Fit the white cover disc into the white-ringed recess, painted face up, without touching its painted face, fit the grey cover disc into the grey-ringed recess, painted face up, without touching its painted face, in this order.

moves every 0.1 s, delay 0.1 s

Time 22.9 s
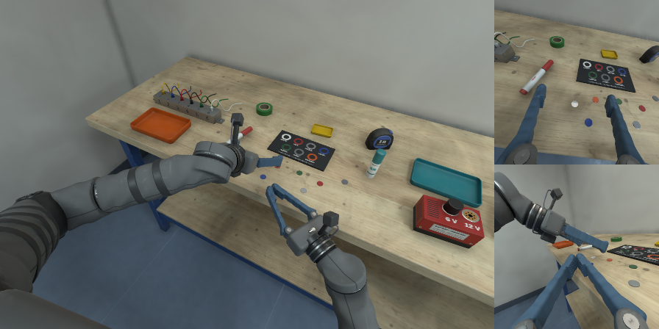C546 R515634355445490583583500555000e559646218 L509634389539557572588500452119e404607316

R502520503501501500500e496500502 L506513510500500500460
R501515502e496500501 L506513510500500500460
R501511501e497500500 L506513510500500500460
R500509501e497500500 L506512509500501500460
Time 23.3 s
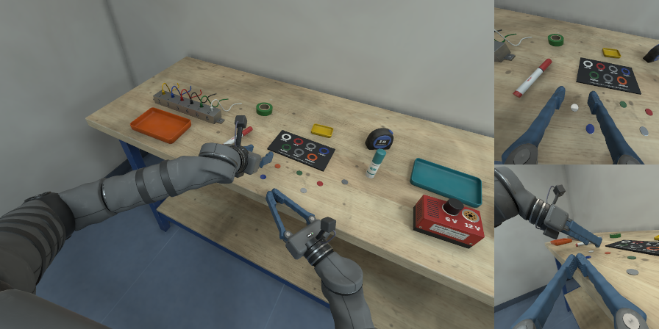C546 R516640356446489583584500555000e558646218 L511638392539557572588500452036e407608317

R500506500 L505512507500501500472
R500504500 L503511505
L501510503
L500509501
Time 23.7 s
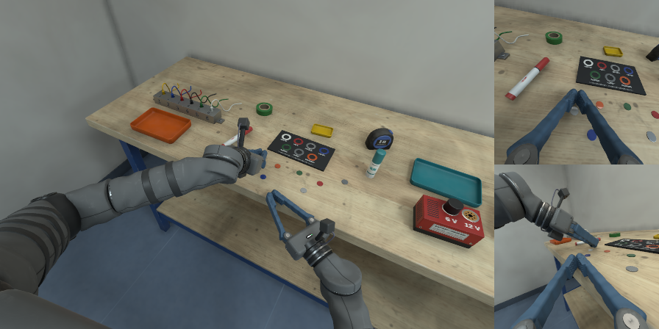C546 R516641356446490583584499554000e557646219 L512641394540557572587500451000e408609317

hold
L500504500
hold
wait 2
Re506500501
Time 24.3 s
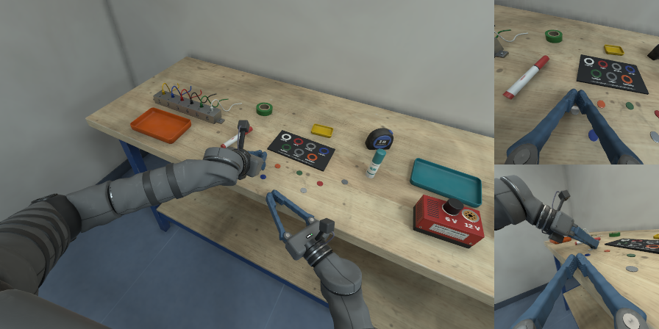C546 R516641356446490583584499554000e558646219 L512643394540557572587500451000e409610317

Re514500501
R500502499e520500502
R498501497e519500499 L500502500
R495499493e513500496 L500501499499500499500
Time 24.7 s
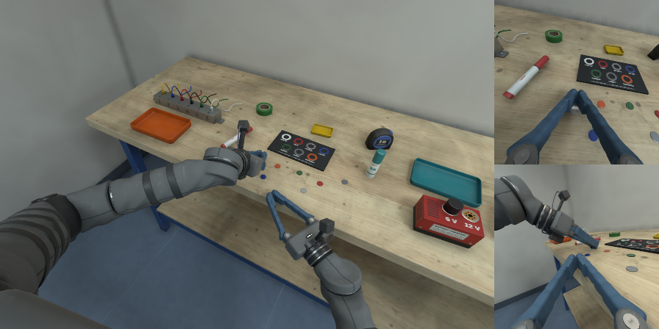C546 R516641356446490583584499554000e561646219 L512643394540557572587500451000e409610317

R489501490 L499501499
R481503489 L499501498499500498500
R473508498 L498500497499500498500
R465513510 L497500495
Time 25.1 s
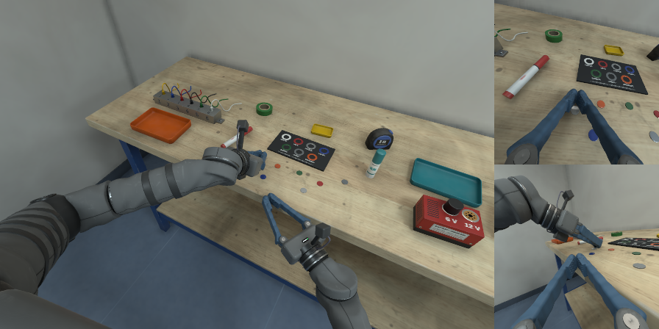C546 R512641354446489583584500554000e563646217 L512643394541557571587499451000e408610317

R458516519 L496500493
R456518523 L495500491
R460516522 L494500490
R466515519499500500500 L494500490
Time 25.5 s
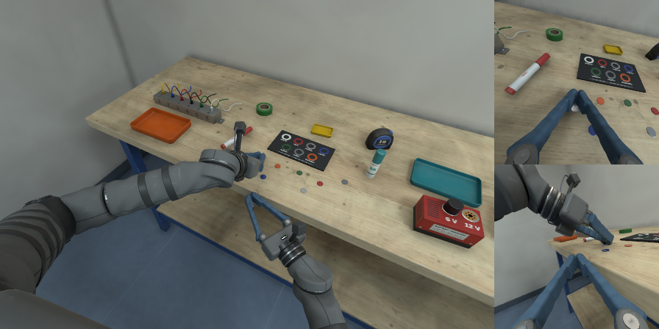C546 R500646359446489583584500554000e553645222 L511643392541557571587497451000e406610316

R477510515e486496519 L494500490
R488507512e498498515 L495500490
L495500490
R499502504 L495500490
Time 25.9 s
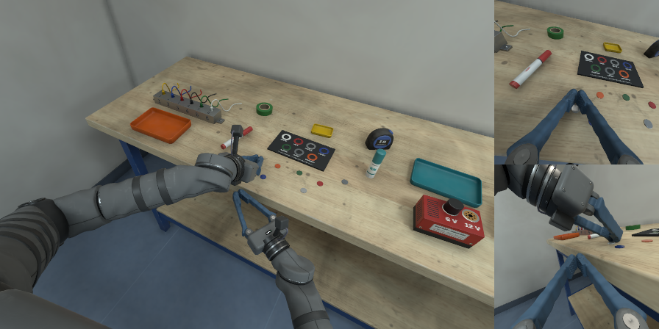C546 R493649364446489583584500554000e546644228 L509643389541557571587497451000e404610314

L494500489
L493501488
L493501488
L493500488
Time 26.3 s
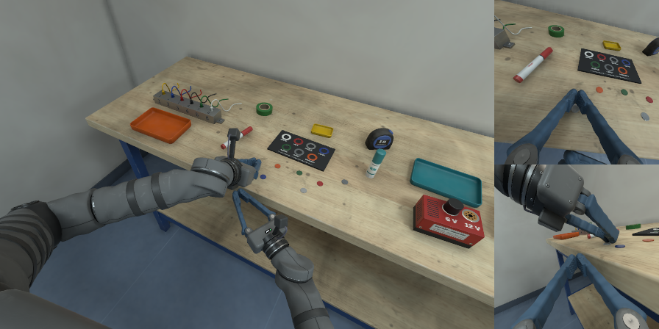C546 R493649364446490583584500555000e547644230 L507643385541557571587497451000e402610312

L494500488
L494500489
L495500491
L495500492
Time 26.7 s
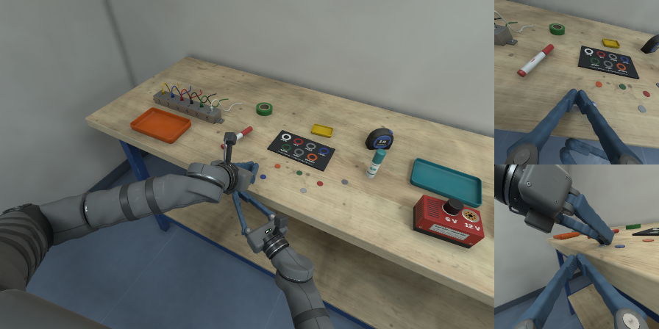C546 R493649364446490583584500555000e547644230 L505643382541557571587497451000e399609311

L496500493
L496500493
L496501494
L496501493e497503494
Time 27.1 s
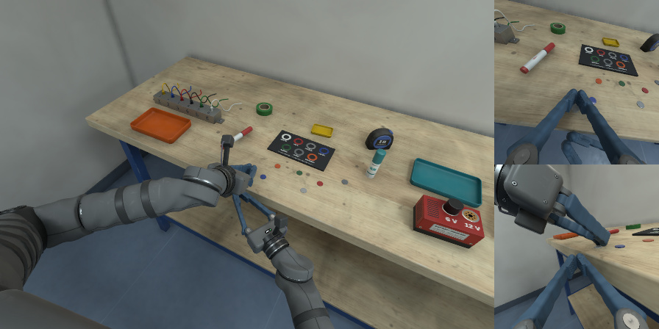C546 R493649364446490583584500555000e547644230 L504642379541557571587497451000e397609309

L496501493
L496500493
L496500493
L496500494
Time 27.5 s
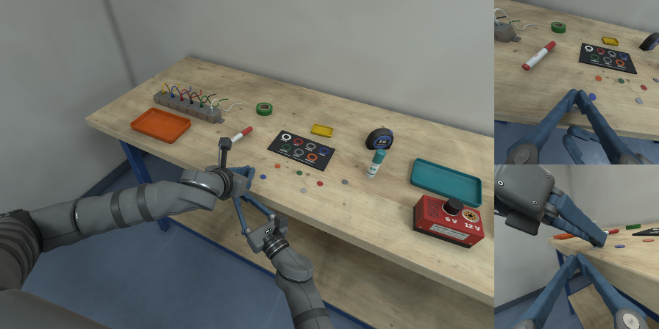C546 R493649364446490583584500555000e547644230 L503643377541557571587497451000e396610308

L497500494
L497500494
hold
hold
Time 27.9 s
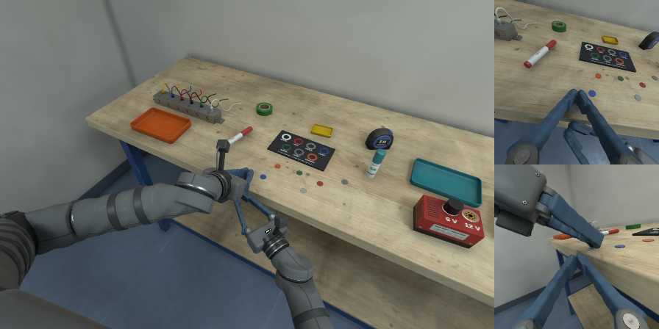C546 R493649364446490583584500555000e547644230 L502642375541557571587497451000e395609307

hold
hold
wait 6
L499500498
L498500496
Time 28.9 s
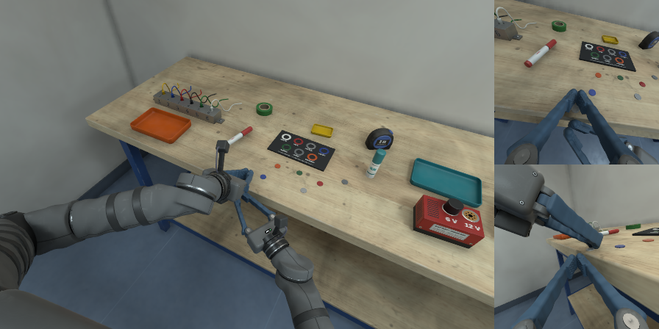C546 R493649364446490583584500554000e547644230 L502643375541557571587497451000e394609306

L497500494
L496500494
L496500494
L496500494
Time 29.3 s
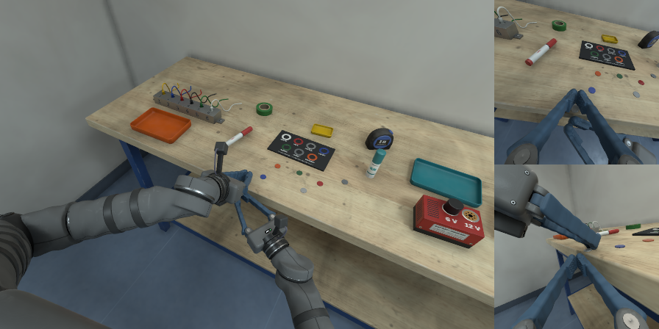C546 R493649364446490583584500555000e547644230 L501642373541557571587497451000e393609306

L496500494
L497501494
L497501495
L498501495
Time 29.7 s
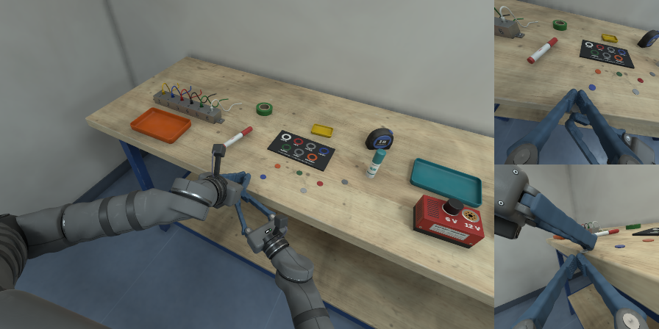C546 R493649364446490583584500555000e547644230 L500642372541557571587497451000e392609305

L498500496
L498500496
hold
hold
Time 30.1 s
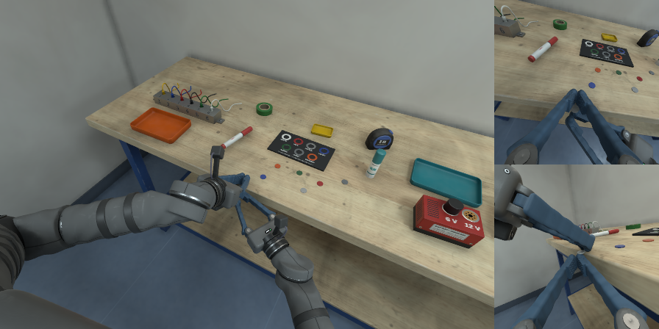C546 R493649364446490583584500555000e547644230 L499643370541557571587497451000e391609304

hold
hold
hold
L500500500500500500522
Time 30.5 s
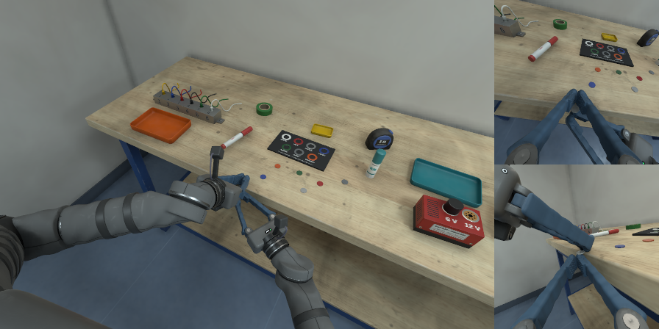C546 R493649364446490583584500554000e547644230 L499643370541557571587497451000e391609304

L500499500
L500497501
hold
L501497501
hold
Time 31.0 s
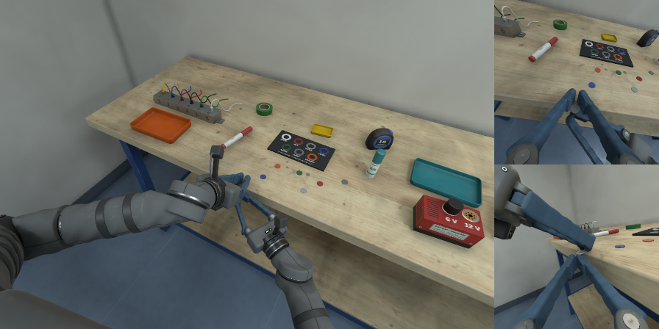C546 R493649364446490583584500554000e547644230 L499642370541557571587497451015e391608304

hold
L500500500
hold
hold
hold
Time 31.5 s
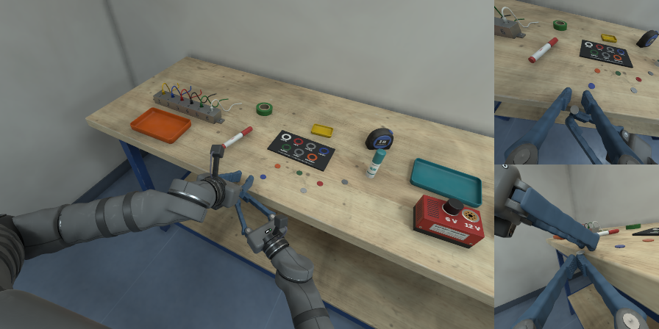C546 R493649364446490583584500554000e547644230 L499642370541557571587497451022e391608304

L497500495500500501500
L495500490
L493501487501500502500
L494503488
L496505492
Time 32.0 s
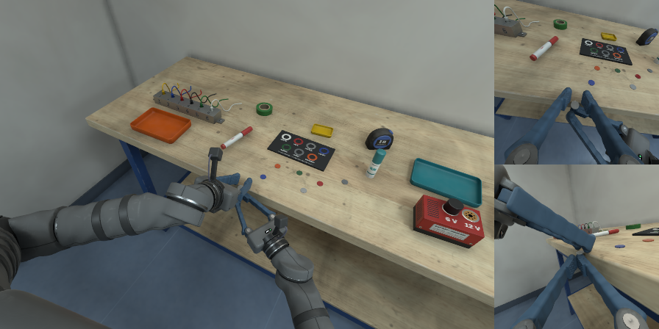C546 R493649364446490583584500555000e547644230 L498642368540557571587499451022e390608303

L498506496
L499505498500500501500
hold
L500501500
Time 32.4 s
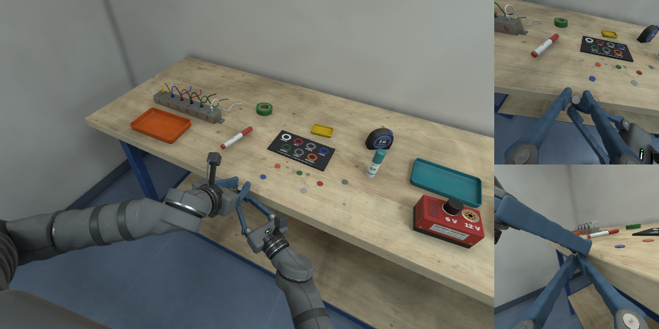C546 R493649364446490583584500555000e547644230 L497643366540557571587500451022e389609302

hold
hold
hold
hold
hold
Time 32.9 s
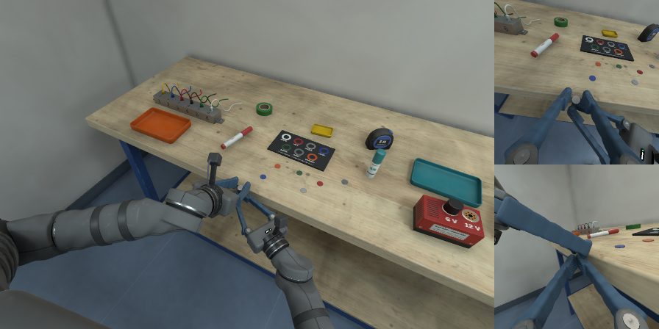C546 R493649364446490583584500554000e547644230 L497644366540558571587500451022e389609302

hold
hold
hold
L500500500500500500493
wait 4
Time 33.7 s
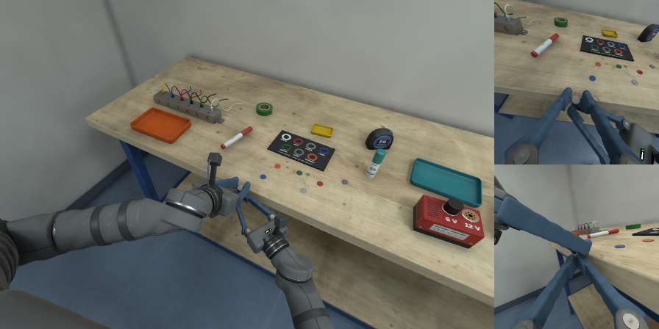C546 R493649364446490583584500554000e547644230 L497643366540558571587500451017e389609302

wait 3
L501495501
L502491503
L506486509
L511486517
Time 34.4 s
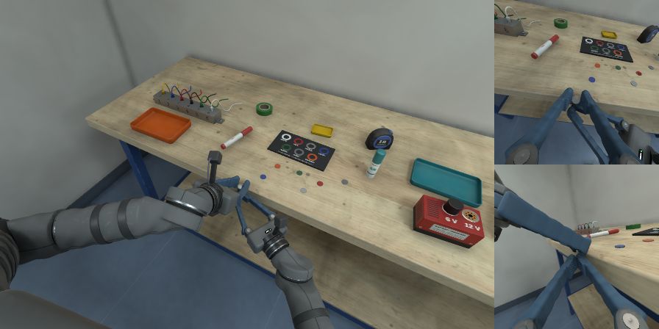C546 R493649364446490583584500554000e547644230 L497642367540558571587500451016e389608302

L519489530
L527493540498500501500
L534497548
L538499552497499501500
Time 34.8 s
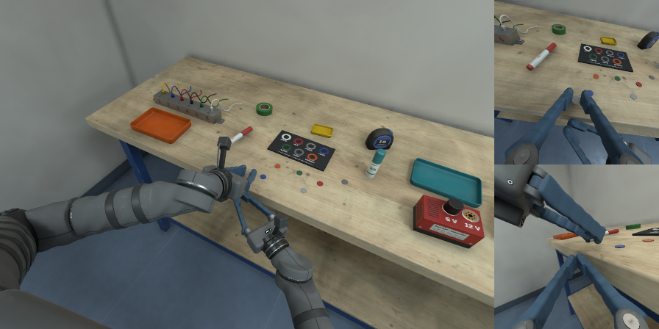C546 R493649364446490583584500554000e547644230 L503639376539558571587500452016e395609308

L540500554497499501500
L541500555497500502500
L541499556497500502500
L541499555497500502500e555493528
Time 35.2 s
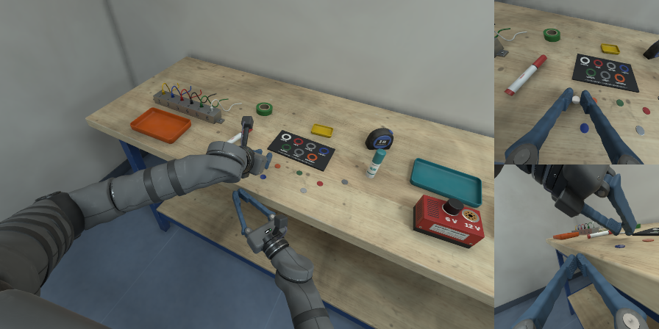C546 R493649364446490584584500554000e547644229 L515639392538561569588500452016e410609318

L539499552
L535500548498500501500
L528500539
L520500528499500501500
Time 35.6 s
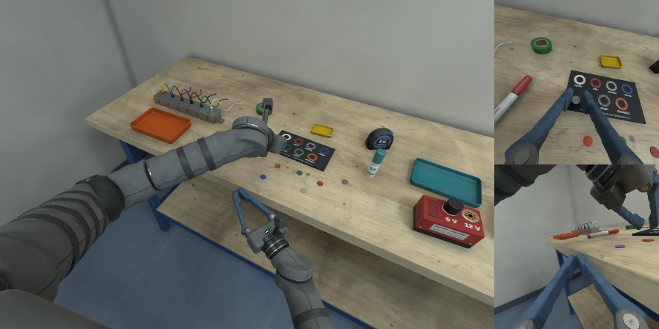C546 R493649364446490584584500554000e547644229 L527639408537564567588500452016e427607326

L512500516
L506500508
hold
hold
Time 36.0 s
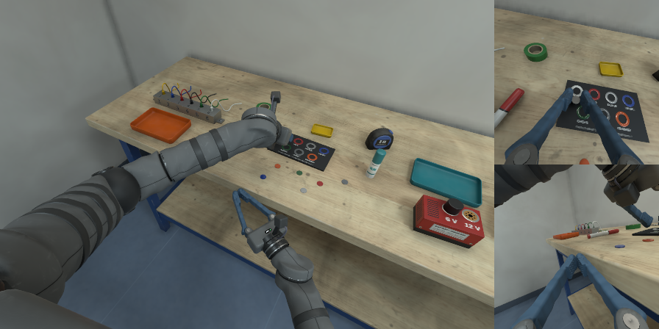C546 R493649364446490583584500554000e547644230 L531639414536565567588500452016e434604330

hold
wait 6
L503501506
L507502512
L510503516
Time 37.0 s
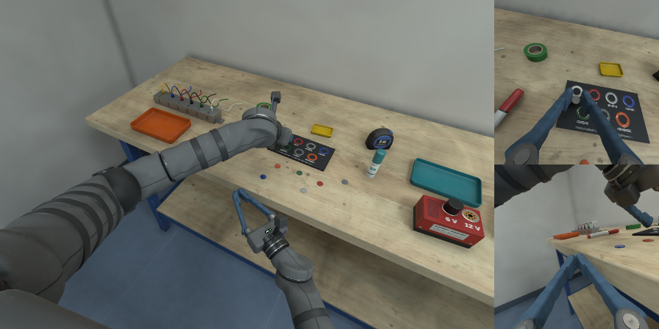C546 R493649364446490583584500554000e547644230 L531639414536565567588500452016e435604330

L510503516
L506504512
L504504507
L502504503
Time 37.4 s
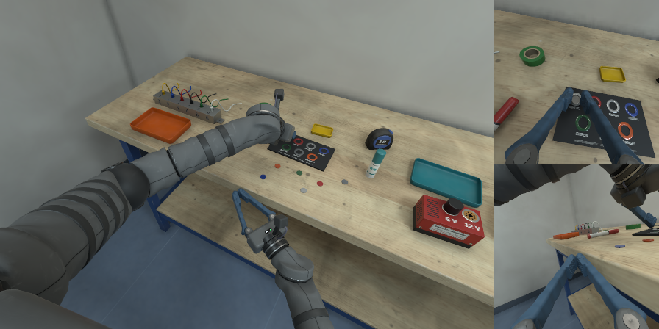C546 R493649364446490583584500554000e547644230 L534640419536565567588500452016e439603331

hold
hold
hold
hold
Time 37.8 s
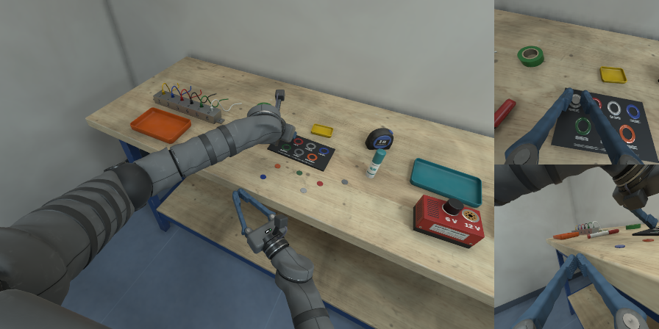C546 R493649364446490583584500554000e547644230 L534641420536565567588500452016e440603331

hold
hold
hold
hold
hold
L500500500500500500506
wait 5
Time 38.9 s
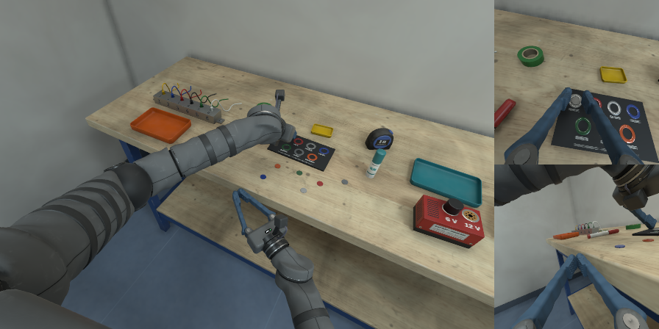C546 R493649364446490583584500554000e547644230 L534641420536565567588500452022e440603331

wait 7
R508500495 L501492499
R517500490 L504485495
R530501482 L514484483501500499500
R540500476 L526489469
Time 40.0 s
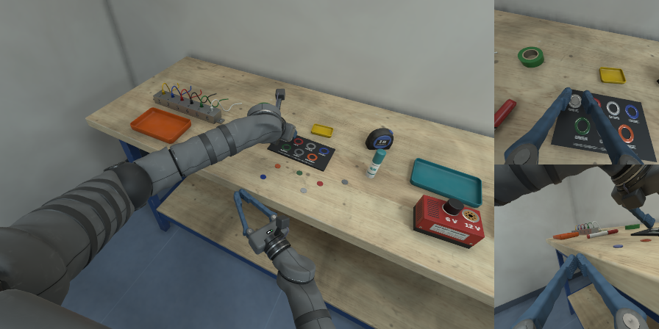C546 R495649363446490583584500554000e549644228 L535639419537565567588500452022e440602331

R547500472 L537496456502500499500
R550500470 L544498449503500499500
R551499470 L547500445503500498500e529523483
R551499470 L548500444503500498500
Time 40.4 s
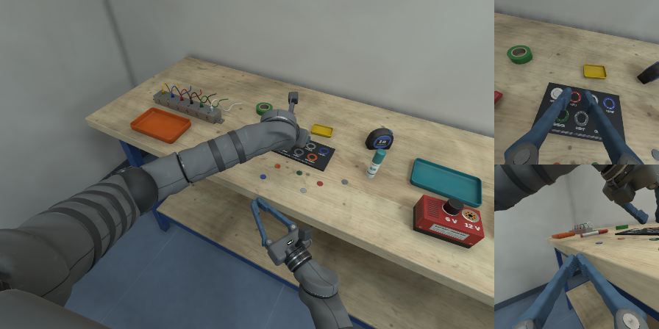C546 R508650356446490584584500554000e559646220 L544637408537563568588500452022e444605330

R551499471 L549500443503500498500
R552500472 L549500444
R552500473 L547500445503500499500
R552500473 L544500448503500499500
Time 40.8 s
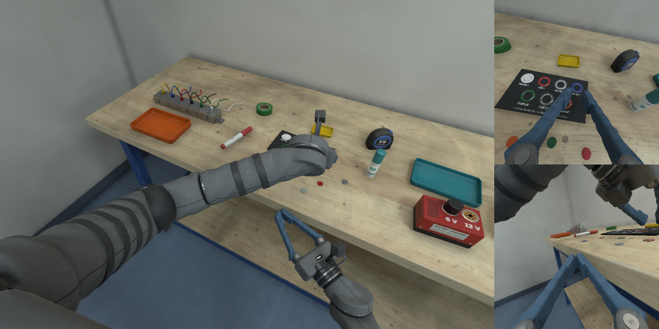C546 R524650347446490584584500554000e569645210 L559637391539560570588500452022e454612324

R552499474 L536500457
R550499475 L527500468502500499500
R541499479 L516500481
R531500484
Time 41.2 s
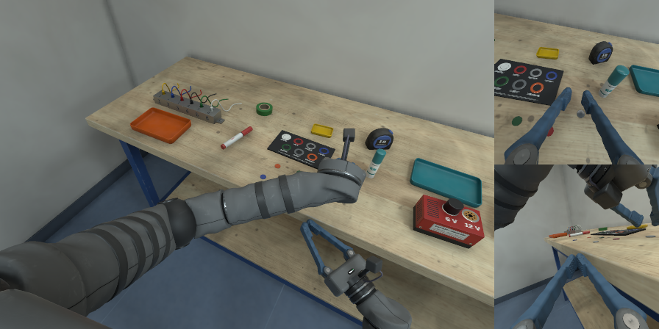C546 R540650338446490584584500554000e578643201 L571637377539558571588500452022e464616318

R518500490
hold
hold
R501500500
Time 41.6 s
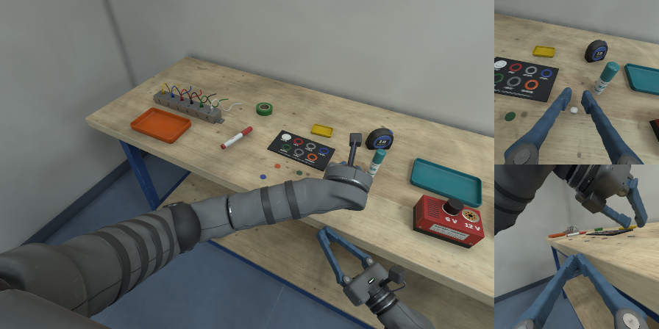C546 R547650334446490583584500555000e581641198 L573637374539557572588500452022e466617317

hold
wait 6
L501506503500500500478
L502512505
L503515505
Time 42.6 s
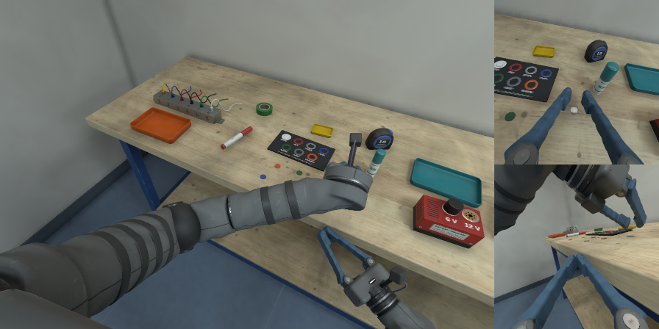C546 R548650334446490583584500554000e581641197 L573637375539557572588500452022e466617317

L502514503
L501512501
L500510501
L500507501
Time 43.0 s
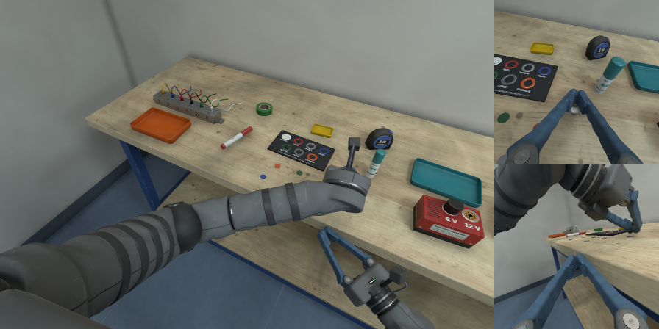C546 R548650334446490583584500554000e581641197 L574641376539557572588500452000e466617317

hold
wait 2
L500501499499500499500
hold
L499501498499500498500
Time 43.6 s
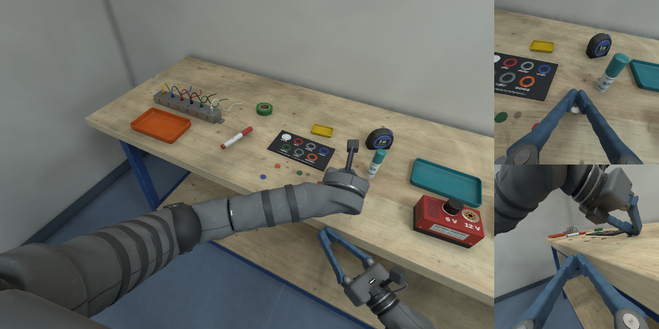C546 R548650334446490583584500554000e581641198 L574643376539557572588500452000e466617317

L499501497499500498500
L498500496
L497500495499500499500
L495500492
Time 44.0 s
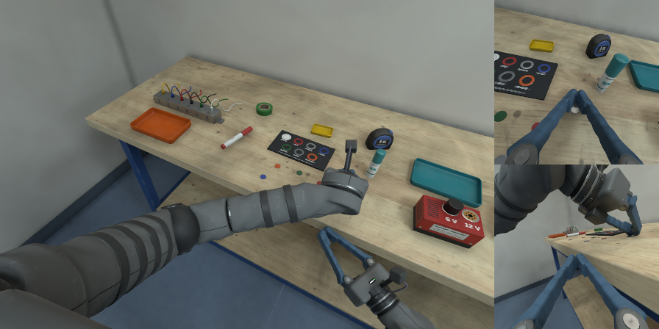C546 R548650334446490583584500554000e581641197 L574643376541557571588498452000e465618317

L493500490
L493500488
L493501487
L493500487
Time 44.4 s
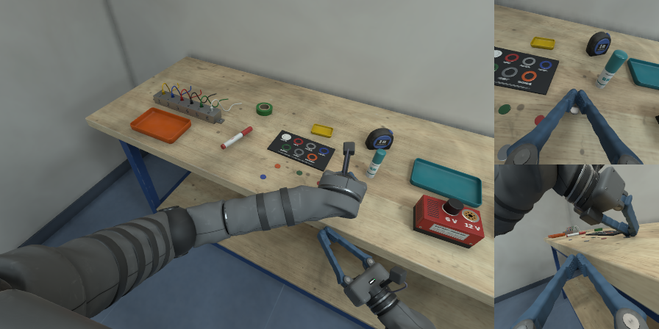C546 R548650334446490583584500555000e581641198 L572643373541557571587497452000e463619316

L493501487
L493501487
L492501487
L492501487
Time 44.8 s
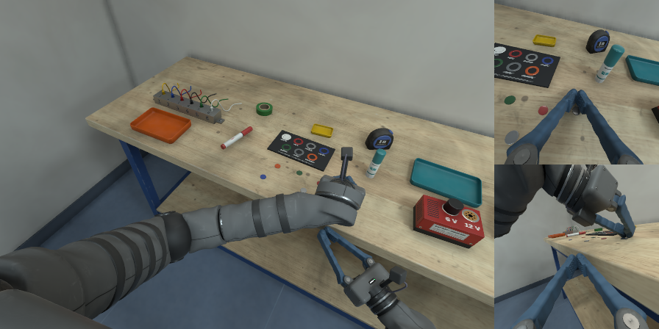C546 R548650334446490583584500555000e581641198 L570642369541557571587497452000e461621314

L492501486
L493501487
L493501487
L493501487
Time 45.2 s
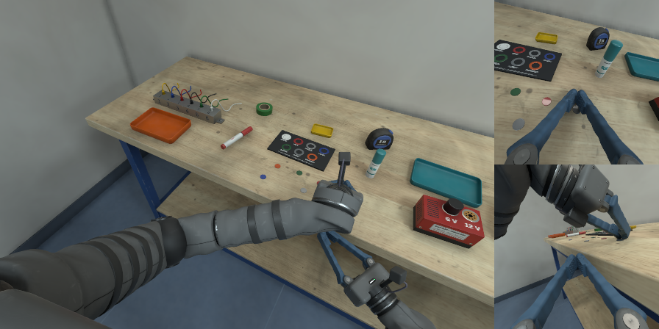C546 R548650334446490583584500555000e581641197 L567643365541557571588497452000e459623312

L492501487
L493501486
L493500487
L492501486
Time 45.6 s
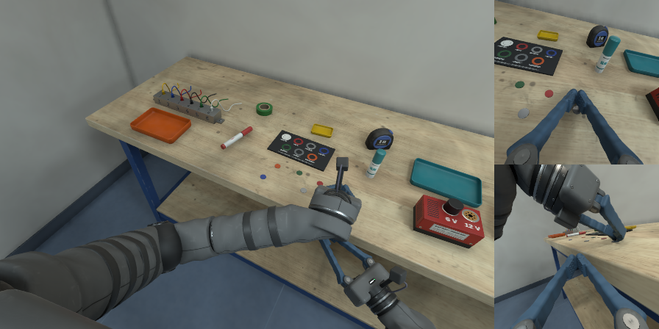C546 R548650334446490583584500555000e581641198 L565643361541557571587497452000e457625310

L492501486
L492501486
L493501487
L493501486
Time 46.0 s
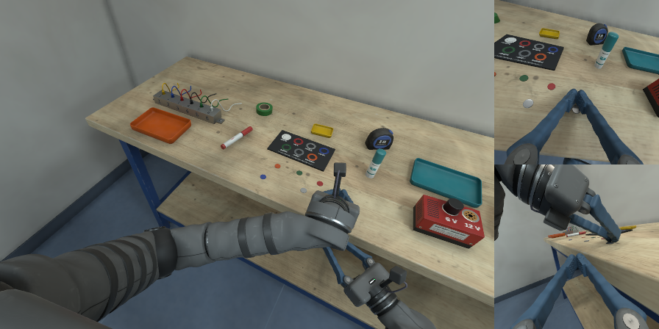C546 R548650334446490583584500555000e581641197 L563643357541557571588497452000e455627308

L493501487
L493500487
L493501488
L494501490
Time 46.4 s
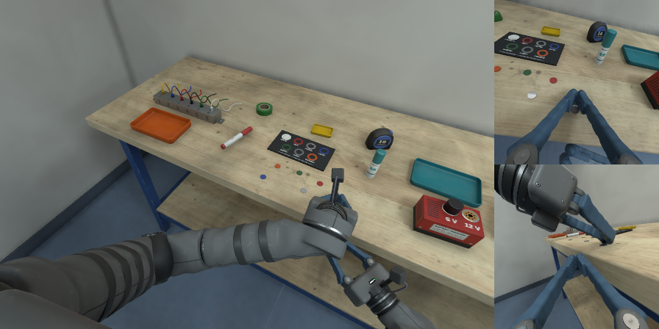C546 R548650334446490583584500555000e581641197 L561642353541557571587497452000e454629306

L495501492
L496501492
L496501493
L496501493
